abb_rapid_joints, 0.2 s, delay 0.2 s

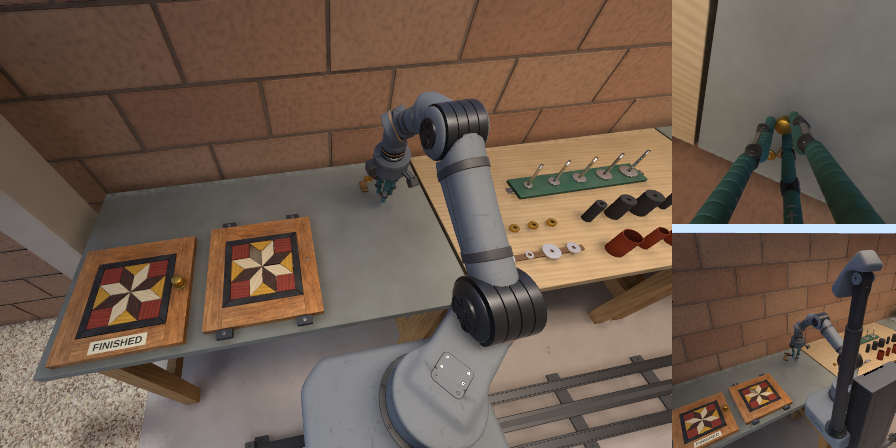R joints 51 -54 52 78 -18 47 -75, 658 -116 56, 18 -6 -98, -92 33 -18, 26. Torso joints 781. Base. Head -10 52. Camera 13 156 768, 61 -11 -79, -17 -99 0
MoveAbsJ [51.3,-54.3,51.9,77.8,-18.4,47.1,-75.2], vmax, fine, tool0;
g_MoveTo 26.3;
Set_torso [780.9];
Set_base [0.0,0.0,0.0];
Set_head [-9.9,52.0];

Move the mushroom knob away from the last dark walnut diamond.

MoveAbsJ [51.5,-55.4,52.7,79.8,-17.6,44.2,-73.3], vmax, fine, tool0;
g_MoveTo 16.7;
Set_base [0.0,-0.1,0.0];
Set_head [-10.0,51.9];
